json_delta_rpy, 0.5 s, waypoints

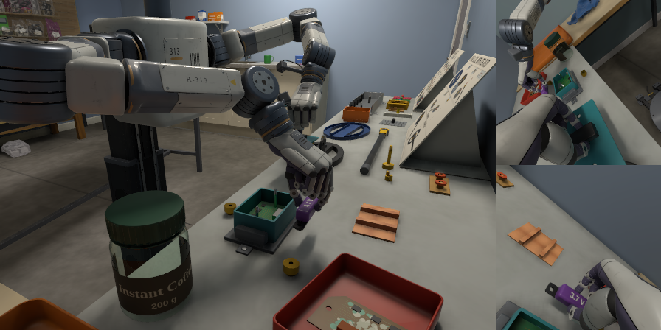R 557 -209 80, 0 0 -100, 100 0 0, 9, tips 15 31 124, 15 66 125, 6 44 67, -10 40 59, -21 40 53. L 430 79 123, 0 0 -100, 0 100 0, 9, tips 14 -29 124, 16 -63 125, 7 -45 62, -11 -43 56, -22 -41 51. Camera 708 -724 354, -44 82 -35, 88 47 -1

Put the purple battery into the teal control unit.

{"right": {"position": {"x": -81.2, "y": 7.4, "z": 28.1}, "rotation": {"roll": -0.3, "pitch": 0.3, "yaw": 0.5}, "grip": 0.00, "thumb": {"thumb_x": 0.8, "thumb_y": 9.9, "thumb_z": -2.9}, "index": {"index_x": 1.8, "index_y": -10.1, "index_z": -2.5}, "middle": {"middle_x": 0.0, "middle_y": 0.5, "middle_z": -3.5}, "ring": {"ring_x": 0.0, "ring_y": 1.3, "ring_z": -2.2}, "little": {"little_x": 0.0, "little_y": 1.0, "little_z": -1.8}}, "left": {"position": {"x": -0.5, "y": 0.1, "z": 0.0}, "grip": 0.00, "thumb": {"thumb_x": 1.5, "thumb_y": -10.9, "thumb_z": -3.0}, "index": {"index_x": 1.5, "index_y": 10.8, "index_z": -3.1}, "middle": {"middle_x": 0.0, "middle_y": -0.1, "middle_z": 0.0}, "ring": {"ring_x": 0.2, "ring_y": 0.6, "ring_z": 0.0}, "little": {"little_x": 0.5, "little_y": 0.0, "little_z": -0.1}}}
